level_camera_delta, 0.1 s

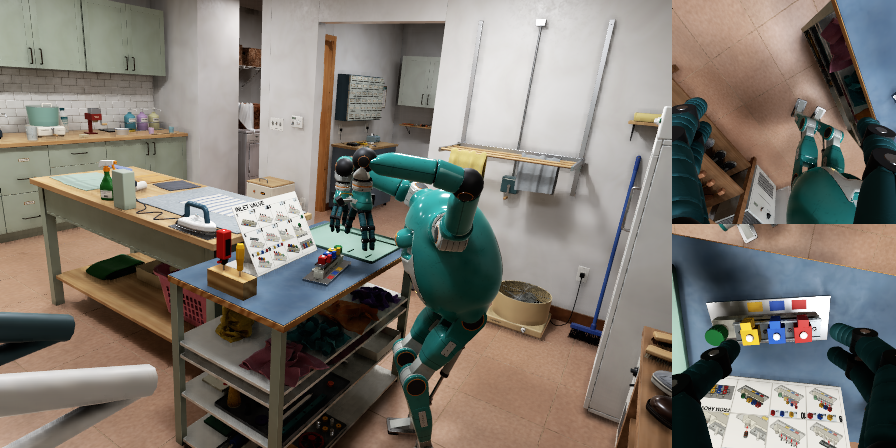R 55 546 1758, 0 100 0, -38 0 -93, 78, tips 0 -48 146, 12 48 147, -12 47 147. L 97 441 1312, 0 100 0, -39 -1 92, 126, tips 0 75 145, 12 -74 147, -12 -74 147. Base. Camera 1597, 2 29 96, 100 -7 0

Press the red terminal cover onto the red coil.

done
